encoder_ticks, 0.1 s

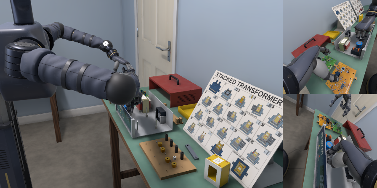R joints 78 35 -101 109 70 -37 10, 447 6 876, -3 5 -100, 34 94 4, 2, tips 16 37 124, 24 52 126, 6 56 125, -10 42 59, -21 41 54. L joints 95 83 -113 109 123 -33 -23, 468 299 952, -8 -39 -92, -86 49 -14, 91, tips 15 6 124, 24 -100 125, 6 -100 125, -10 -40 66, -22 -39 59. Torso joints 706. Base. Camera 244 -1076 1397, 22 90 -37, 97 -24 -2
2937,2443,895,3289,2850,1627,2165,2,16,37,124,24,52,126,6,56,125,-10,42,59,-21,41,54,3132,2996,763,3288,3452,1671,1788,91,15,6,124,24,-100,125,6,-100,125,-10,-40,66,-22,-39,59,706,0,0,2048

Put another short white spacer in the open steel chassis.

2897,2452,891,3256,2886,1687,2103,0,15,43,123,23,49,125,6,52,124,-10,41,60,-21,40,55,3131,2997,763,3288,3453,1671,1786,91,15,6,124,24,-99,125,6,-100,125,-10,-40,66,-21,-39,59,706,0,0,2048
